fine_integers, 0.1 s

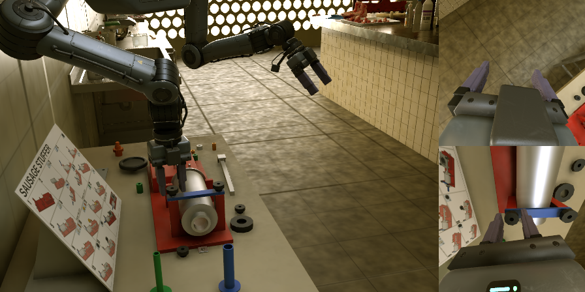R 323 -311 149, 0 0 -100, 59 81 0, 39. L 466 275 288, 64 6 -77, -3 -99 -10, 94. Base. Camera 976 -1061 643, -52 77 -37, 84 55 -4
32317,-31118,14850,9722,29850,13,3901,46625,27498,28819,-28749,965,-10391,9400,0,0,0

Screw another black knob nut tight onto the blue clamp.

32268,-31113,14803,9451,29937,13,3901,46628,27498,28834,-28750,964,-10393,9400,-5,7,-1
